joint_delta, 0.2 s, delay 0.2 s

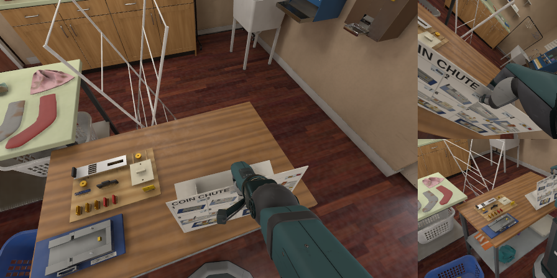R joints -90 -3 132 13 -3, 49 433 304, 3 0 -100, -4 100 0, 0, tips 13 35 124, 17 47 124, 6 49 122. Torso joints 684. Base. Head 85 55. Camera -51 245 826, 5 57 -82, 100 -9 0

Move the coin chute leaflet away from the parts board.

R503499500500498500t507529487i502488494m500493496 B516500501 E500500
